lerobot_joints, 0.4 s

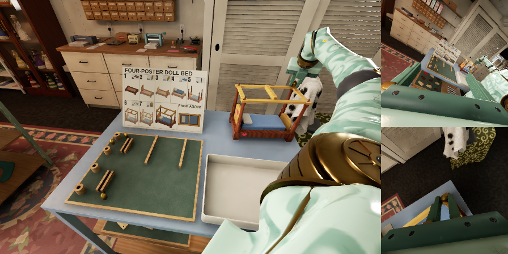R joints 103 97 -84 45 -135 88 -2, 236 -883 231, 12 -42 -90, -97 -25 -1, 17. L joints -3 51 55 111 -81 104 -55, 352 408 367, 49 -86 -13, -78 -51 36, 110. Torso joints 319. Base. Head -48 40. Camera 129 -60 545, 51 -57 -64, -74 -67 0
{"right_j1.pos": 103.5, "right_j2.pos": 96.6, "right_j3.pos": -83.6, "right_j4.pos": 44.7, "right_j5.pos": -134.7, "right_j6.pos": 88.3, "right_j7.pos": -1.9, "right_grip.pos": 16, "left_j1.pos": -2.9, "left_j2.pos": 51.5, "left_j3.pos": 55.5, "left_j4.pos": 111.3, "left_j5.pos": -80.8, "left_j6.pos": 104.1, "left_j7.pos": -54.6, "left_grip.pos": 100, "t1.pos": 318.5, "forward.pos": 0.0, "left.pos": 0.0, "turn_left.pos": 0.0, "pan.pos": -48.0, "tilt.pos": 39.9}

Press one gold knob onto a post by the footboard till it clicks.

{"right_j1.pos": 103.2, "right_j2.pos": 96.1, "right_j3.pos": -82.9, "right_j4.pos": 43.7, "right_j5.pos": -135.1, "right_j6.pos": 88.8, "right_j7.pos": -2.8, "right_grip.pos": 0, "left_j1.pos": -2.8, "left_j2.pos": 51.6, "left_j3.pos": 55.5, "left_j4.pos": 111.4, "left_j5.pos": -80.8, "left_j6.pos": 104.0, "left_j7.pos": -54.3, "left_grip.pos": 100, "t1.pos": 318.0, "forward.pos": -0.1, "left.pos": -0.2, "turn_left.pos": 0.0, "pan.pos": -48.0, "tilt.pos": 39.9}
